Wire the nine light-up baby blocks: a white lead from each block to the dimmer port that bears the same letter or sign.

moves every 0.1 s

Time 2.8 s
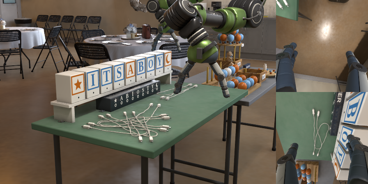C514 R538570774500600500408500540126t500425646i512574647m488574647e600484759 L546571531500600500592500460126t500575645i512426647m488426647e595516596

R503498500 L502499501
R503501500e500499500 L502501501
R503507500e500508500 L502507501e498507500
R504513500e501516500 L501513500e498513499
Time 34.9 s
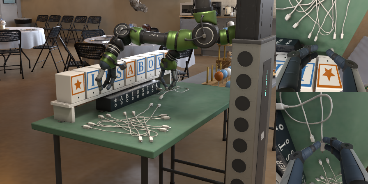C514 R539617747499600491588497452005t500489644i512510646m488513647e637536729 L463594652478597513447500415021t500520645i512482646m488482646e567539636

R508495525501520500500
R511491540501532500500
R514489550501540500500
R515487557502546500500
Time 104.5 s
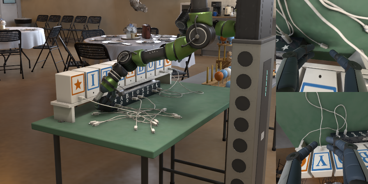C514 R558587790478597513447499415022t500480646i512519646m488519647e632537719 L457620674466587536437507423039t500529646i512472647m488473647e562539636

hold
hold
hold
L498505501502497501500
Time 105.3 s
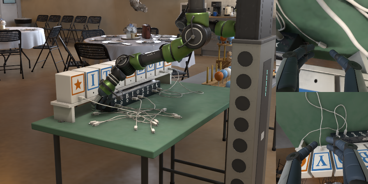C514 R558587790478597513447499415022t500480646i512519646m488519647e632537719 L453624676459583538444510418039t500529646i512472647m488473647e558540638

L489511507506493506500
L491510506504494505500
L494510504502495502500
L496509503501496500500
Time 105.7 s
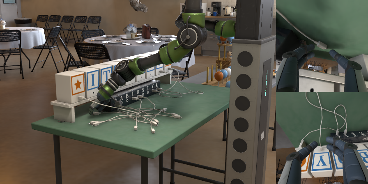C514 R558587790478597513447499415022t500480646i512519646m488519647e632537719 L449628678451578539450511414039t500529646i512472647m488473647e554540639

L498508501500497499500
L500505500499498499500
L501501500499498500500
L504500497499494499500
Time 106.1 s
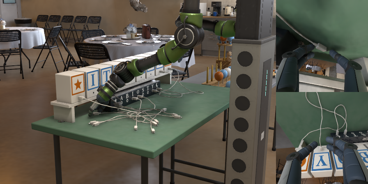C514 R558587790478597513447499415022t500480646i512519646m488519647e632537719 L449630679451579537453511413039t500529646i512472647m488473647e551540640

L507500494498489499500
L510500491497483498500
L512500489496479497500
L512500488496477495500
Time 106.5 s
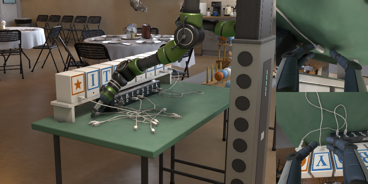C514 R558587790478597513447499415022t500480646i512519646m488519647e632537719 L451630676447581526469510405040t500529646i512472647m488472647e551540641

L512500486497477493500t500495500i500505500m500505500
L511500485497477490500
L509501485498477488500t500495500i500506500m500505500
L508501485499477487500t500497500i500506500m500503500
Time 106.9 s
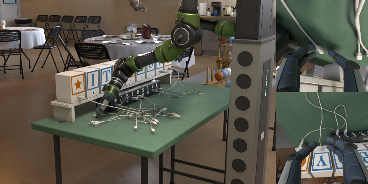C514 R558587790478597513447499415022t500480646i512519646m488519647e632537719 L455629671451587509497509400032t500524646i512474647m488477647e548540643

L507501484500478486500t500496499i500504499m500503499
L506501485501481486500t500491497i500508498m500507498
L504501486501484487500t500499500i500504500m500501500
L502500491501490491500t500503501m500499501
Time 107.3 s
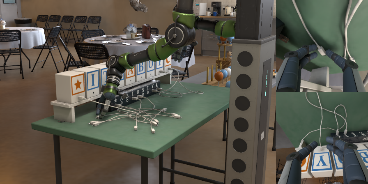C514 R558587790478597513447499415022t500480646i512519646m488519647e632537719 L457630666464593500522509403021t500518644i512479646m488482646e542539646

Lm500497501
Lt500504501
Lt500503501
Lt500503501
L501501499500499500500
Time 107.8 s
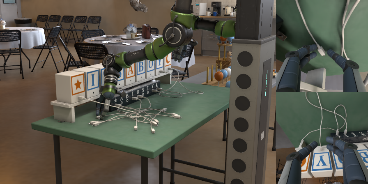C514 R558587790478597513447499415022t500480646i512519646m488519647e632537719 L458630665468595499527508404027t500522646i512478647m488479647e540539646

L502502502500496499500
L504502505500493498500t500497500i500506500m500504500
L505502507500492497500t500495500m500505500
L505502507500492497500m500505500
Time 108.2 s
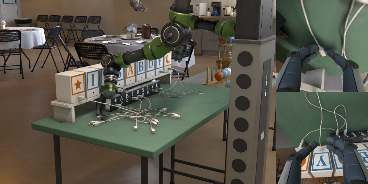C514 R558587790478597513447499415022t500480646i512519646m488519647e632537719 L458630666470595497533507406022t500521646i512483647m488481647e538539648

Lt500497499i500502499m500502499
Lt500491497i500506498m500507498
Lt500486494i500510496m500511496
L501501499500502499500t500488495i500509497
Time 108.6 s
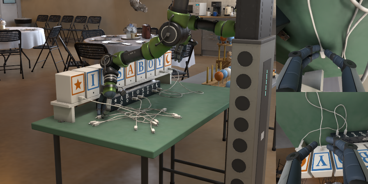C514 R558587790478597513447499415022t500480646i512519646m488519647e632537719 L459630668472596495537507407008t500513643i512488645m488487645e536538649

L500501498500510497500t500493497i500507498m500506498
L500501496500520494500t500496499i500505499m500504499
L500501495500526492500t500498500i500504500m500503500
L500502494500528490500i500503500m500502500
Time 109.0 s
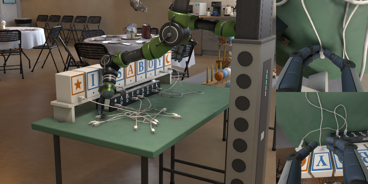C514 R558587790478597513447499415022t500480646i512519646m488519647e632537719 L459630667477597501520505402007t500512643i512488645m488488645e537539648

L501502494499528489500t500499500
L501503494498526488500t500499500i500502500m500501500
L501503496498518491500t500500501i500501500m500500501
Lt500501500
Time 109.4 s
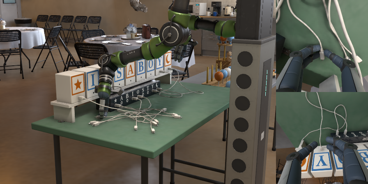C514 R558587790478597513447499415022t500480646i512519646m488519647e632537719 L459630666491599505492504400008t500513644i512488646m488487646e537539647

L502502498
Lt500501501i500501501
Lt500501501i500500501m500500499
Lt500500501i500501500m500501499
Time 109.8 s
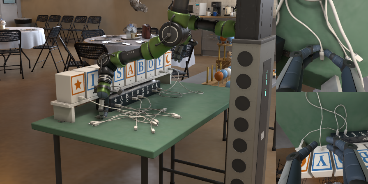C514 R558587790478597513447499415022t500480646i512519646m488519647e632537719 L459630666493600504489504401009t500514644i512488646m488487647e536539647

Lt500495499i500505499m500505498
Lt500490496i500509497m500509497
Lt500487494i500512496m500512496
Lt500487494
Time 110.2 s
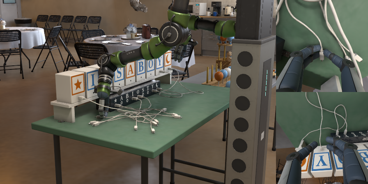C514 R558587790478597513447499415022t500480646i512519646m488519647e632537719 L459631666493600504489503401006t500512644i512489646m488488646e536539647

hold
L501501499500501500500
L503496500500502500500
L504489501499504500500
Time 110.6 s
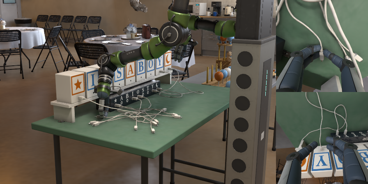C514 R558587790478597513447499415022t500480646i512519646m488519647e632537719 L459630666493600504488504401005t500511644i512490646m488488646e537539647

L506478504499511501500t500490496i500509496m500510496
L508470505498519501500t500493497i500507497m500508497
L509468505498523501500
L508471504497522501500
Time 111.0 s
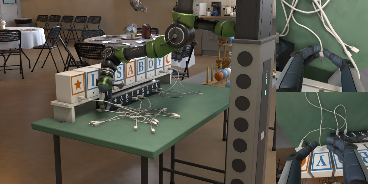C514 R558587790478597513447499415022t500480646i512519646m488519647e632537719 L462622667493600504471501404006t500512644i512490646m488488646e544540644

L505480503498514501500t500491496i500509496m500509496
L502490501499507501500t500489496i500510496m500510496
Lt500488495i500511496m500512495
hold
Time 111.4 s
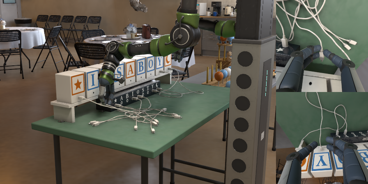C514 R558587790478597513447499415022t500480646i512519646m488519647e632537719 L463617668493600503459499409005t500511644i512490646m488488646e548540643

hold
L501489503500508499500t500488495i500511495
L500479507500516498500
L496472512500521498500
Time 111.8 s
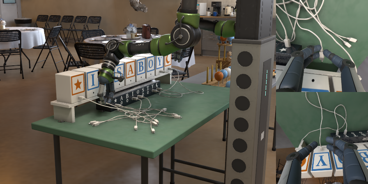C514 R558587790478597513447499415022t500480646i512519646m488519647e632537719 L462614669494600503451500413005t500511644i512490646m488488646e549540642

L493472514499520498500t500492497i500507497m500508497
L489479514499513499500
L488487512500507500500
L492495507
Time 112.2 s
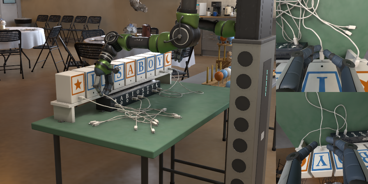C514 R558587790478597513447499415022t500480646i512519646m488519647e632537719 L459606674496600503436500423006t500512644i512490646m488488646e547540643

L496498503
hold
hold
hold
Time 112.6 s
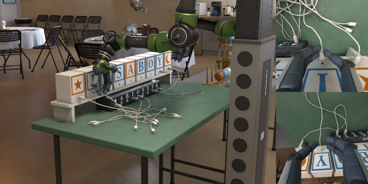C514 R558587790478597513447499415022t500480646i512519646m488519647e632537719 L458606675496600504436500423006t500512644i512490646m488488646e546540644

L499499500
L497499501
L496499502
L497499502
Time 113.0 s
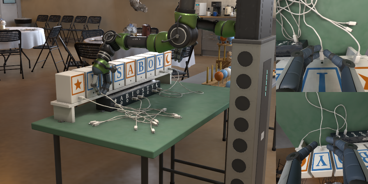C514 R558587790478597513447499415022t500480646i512519646m488519647e632537719 L457606675496600504436500423006t500512644i512490646m488488646e545540644

L498499502
L498499502
L498499502
L498499502
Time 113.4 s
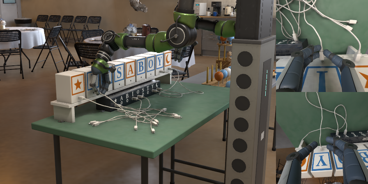C514 R558587790478597513447499415022t500480646i512519646m488519647e632537719 L456606676496600504436500423006t500512644i512490646m488488646e544540645

hold
hold
L500499500
hold
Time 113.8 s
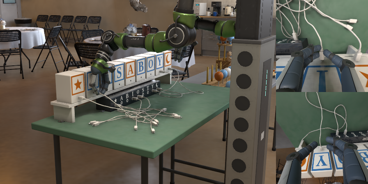C514 R558587790478597513447499415022t500480646i512519646m488519647e632537719 L455606676496600504436500423006t500512644i512490646m488488646e543540645

hold
L499499500
L497499502
L495499503i500508497
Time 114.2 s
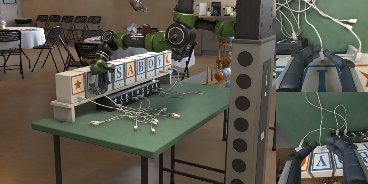C514 R558587790478597513447499415022t500480646i512519646m488519647e632537719 L455606676496600504436500423006t500512644i512490646m488487647e543540645

L494499504t500489496i500509496m500510496
L493498505t500488495i500510496m500511495
L492498506t500487494i500511495m500512495
L491498507
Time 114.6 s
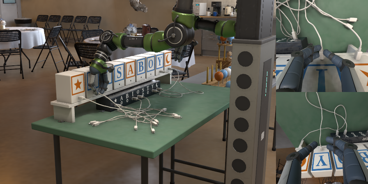C514 R558586790478597513447499415022t500480646i512519646m488519647e632537719 L454606677497600503436500423005t500511644i512490646m488487647e541539646

L490498507
L491499507
L490498508
L488498509501500501500
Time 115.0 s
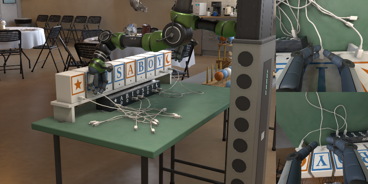C514 R558586790478597513447499415022t500480646i512519646m488519647e632537719 L453606678497600503436500423005t500511643i512489646m488487647e539539647

L488499509
L488499508
L500500501501500501500
hold
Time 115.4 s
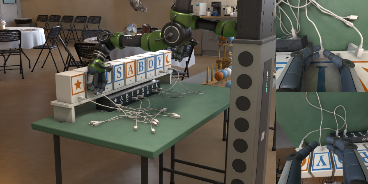C514 R558586790478597513447499415022t500480646i512519646m488519647e632537719 L452606678498600503436501423005t500511643i512489646m488487647e538539648

L499500501
hold
hold
hold
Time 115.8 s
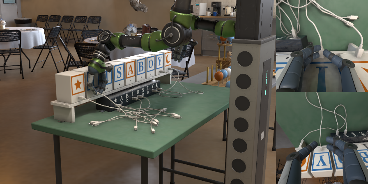C514 R558587790478597513447499415022t500480646i512519646m488519647e632537719 L452606678497600503436501423005t500511643i512489646m488487647e539539647

L498499502501500501500
hold
hold
L500500500500500500500
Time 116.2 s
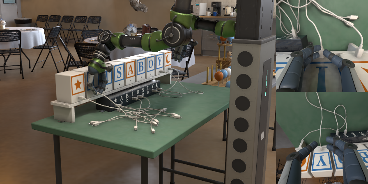C514 R558587790478597513447499415022t500480646i512519646m488519647e632537719 L452606678497600503436501423005t500511643i512489646m488487647e540539647

hold
hold
hold
L501499500
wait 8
Lt500490496i500510496m500511496
L499499501500500501500t500496498i500504498m500505497
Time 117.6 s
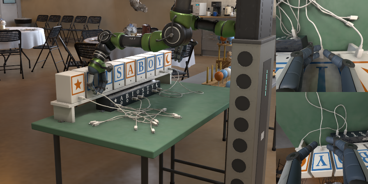C514 R558587790478597513447499415022t500480646i512519646m488519647e632537719 L452606678497600503436501423005t500511643i512489646m488487647e540539647

Lt500505501i500496500m500497499
L499498501501500501500t500508502i500492501m500494500
Lt500509502i500492501m500494500
Li500493501
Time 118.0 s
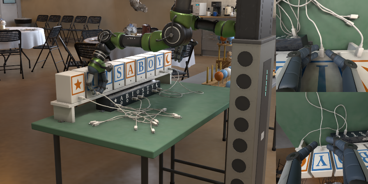C514 R558587790478597513447499415022t500480646i512519646m488519647e632537719 L452605678496600504436501423019t500519645i512482647m488482646e540539647

Lt500502500i500497500m500498500
L501500499i500499500
Li500501500
hold
hold
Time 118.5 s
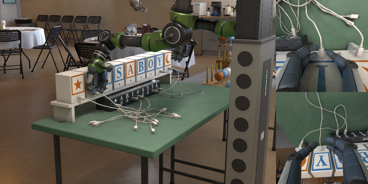C514 R558587790478597513447499415022t500480646i512519646m488519647e632537719 L452606678496600504436501423022t500520645i512481647m488481646e540539647

Lm500501500
L502494497
L505483490
L506478479500491500500
L505484465501474500500
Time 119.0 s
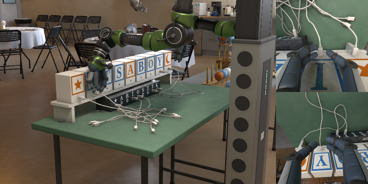C514 R558587790478597513447499415022t500480646i512519646m488519647e632537719 L453601675496600504438501422021t500520645i512481647m488482646e542539646

L501492456502459500500
L498499451502451500500
L497501449502448500500
L497502449502447500500
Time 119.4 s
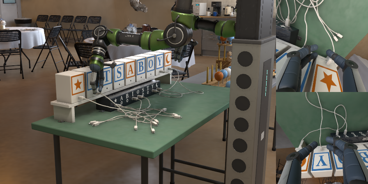C514 R558587790478597513447499415022t500480646i512519646m488519647e632537719 L453600660494600504487504401021t500520645i512481647m488482646e540539645

L498506450502447501500
L499513453501448501500
L499522459501448501500
L499533467501448501500
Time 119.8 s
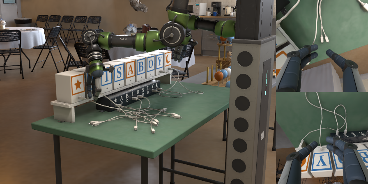C514 R558587790478597513447499415022t500480646i512519646m488519647e632537719 L453604643490600502548506413021t500520645i512481647m488482646e534538643

L499538476501450501500
L499539483500454501500
L500530489500464501500
L501517494500479501500
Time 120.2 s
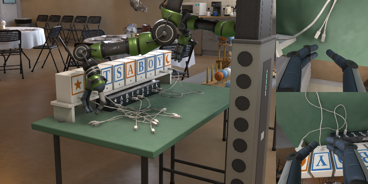C514 R557587790478597513447499415022t500480646i512519646m488519647e632537719 L452617636490599497587508452021t500520645i512481647m488482646e526536642

hold
hold
hold
hold
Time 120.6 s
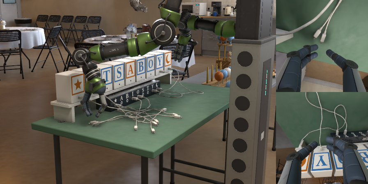C514 R558587790478597513447499415022t500480646i512519646m488519647e632537719 L452619635489599496591508458021t500520645i512481647m488482646e525536641

L500506500500495499500
L500513500499491499500
L499518499499489499500
L499519499500490500500
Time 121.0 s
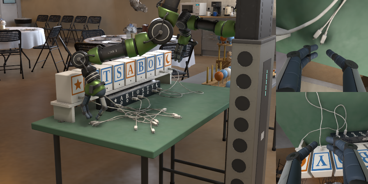C514 R558587790478597513447499415022t500480646i512519646m488519647e632537719 L452623635491599495594507466021t500520645i512481647m488482646e521535641

L500518499500493500500
L501516500500495500500
L501513500
L502510500
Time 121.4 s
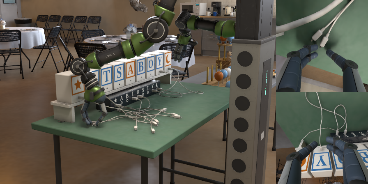C514 R558587790478597513447500415022t500480646i512519646m488519647e632537719 L452629635492599494596506473021t500520645i512481647m488482646e517534641

L505506500500501501500
L510502500500502500500
L514501499500504500500
L517500497500506500500t500502501
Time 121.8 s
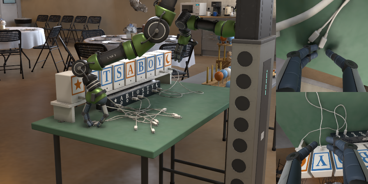C514 R558587790478597513447500415022t500480646i512519646m488519647e632537719 L454630635491599494595507471019t500518644i512481647m488482646e519534641

L519500496500508499500
L520500496500510498500t500503502
L519500500499510498500
L518500504499510498500t500503502
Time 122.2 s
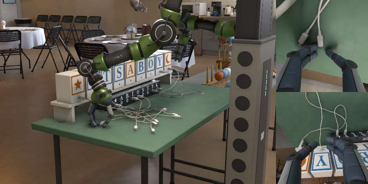C514 R558587790478597513447500415022t500480646i512519646m488519647e632537719 L460630634492600495592505461020t500518645i512481647m488482646e526537641

L515500507499508499500
L513500508499506499500t500503501
hold
L505501503500502500500
